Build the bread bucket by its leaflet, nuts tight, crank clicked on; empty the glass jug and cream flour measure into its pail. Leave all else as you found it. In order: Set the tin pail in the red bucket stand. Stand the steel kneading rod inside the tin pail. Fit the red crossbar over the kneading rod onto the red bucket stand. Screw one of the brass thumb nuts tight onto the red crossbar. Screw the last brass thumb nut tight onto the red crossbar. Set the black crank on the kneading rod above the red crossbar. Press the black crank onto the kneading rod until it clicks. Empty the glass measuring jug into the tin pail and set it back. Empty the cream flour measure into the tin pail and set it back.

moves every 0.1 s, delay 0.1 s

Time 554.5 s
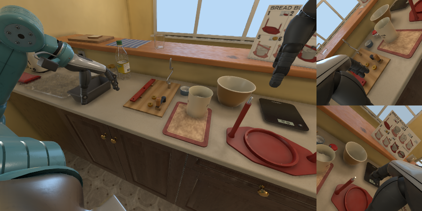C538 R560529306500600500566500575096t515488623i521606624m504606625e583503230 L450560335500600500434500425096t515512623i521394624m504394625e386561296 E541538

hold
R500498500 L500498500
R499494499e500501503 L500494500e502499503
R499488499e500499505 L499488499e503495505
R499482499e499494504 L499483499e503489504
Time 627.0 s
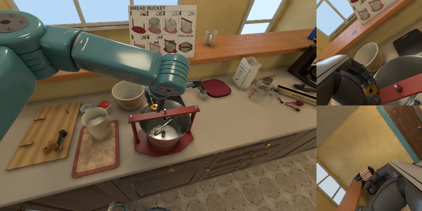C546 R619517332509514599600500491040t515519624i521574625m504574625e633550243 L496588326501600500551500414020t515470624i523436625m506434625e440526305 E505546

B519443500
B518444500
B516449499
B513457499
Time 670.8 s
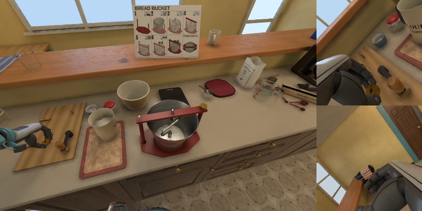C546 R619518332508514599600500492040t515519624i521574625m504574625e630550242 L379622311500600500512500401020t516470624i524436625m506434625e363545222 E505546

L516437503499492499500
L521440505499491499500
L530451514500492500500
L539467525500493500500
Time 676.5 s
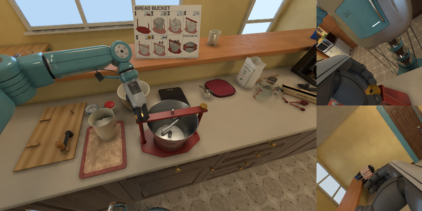C546 R619518332509514599600500491040t515519624i521574625m504574625e630550242 L479596322501600500459501591019t517470624i524437624m506435625e421542304 E505546

L502499500501556501500e546488507
L502499500501556501500e541485504
L502499500501557502500
L502499500501548502500e525489500
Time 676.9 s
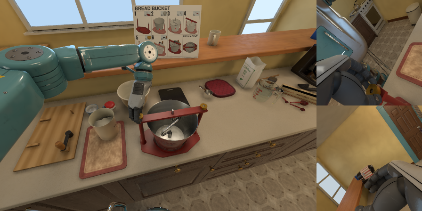C546 R619518333509514599600500491040t515519624i521574625m504574625e630550242 L480596322501600500536500593019t517470624i524436624m506435625e437538306 E505546

L502499500500528501500
Lt497478492i498509497
hold
hold
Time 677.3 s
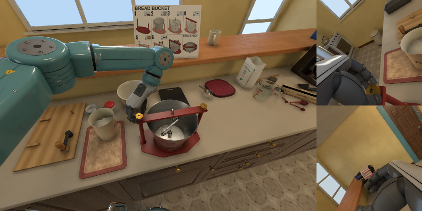C546 R619518332508514599600500492040t515519624i521574625m504574625e630550242 L480596323501600499566500575019t517470624i524436624m506434625e440536306 E505546

Lt498481494i498508498m500511496
L501499499501500501500t499492498i499503499m500505498
L501498499t500501500i500499500m499500500
Lt500501500m500499500
Lt500501500i500498500m500498500
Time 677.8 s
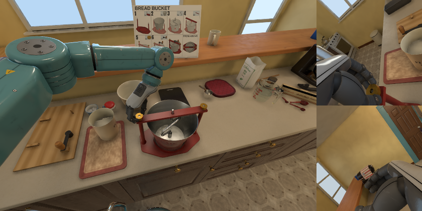C546 R619518332508514599600500492040t515519624i521574625m504574625e630550242 L480596322500600500566500576022t517472624i524435625m506433625e440536306 E505546

Lt499502500i500498500m500498500
Lt499503500i500496500m500496500
Lt499504500m500497500
Lm500499500
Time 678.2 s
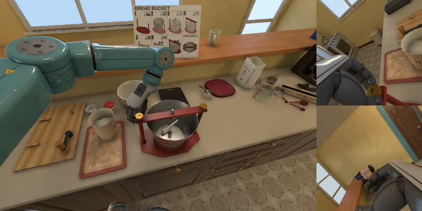C546 R619518332508514599600500492040t515519624i521574625m504574625e630550242 L480596322500600500566500575027t516474624i524432625m506431625e440536306 E505546

hold
L500500500500499500500
L500500500500482500500t499501500e495500500
L499500500500461500500i500499501m500499500
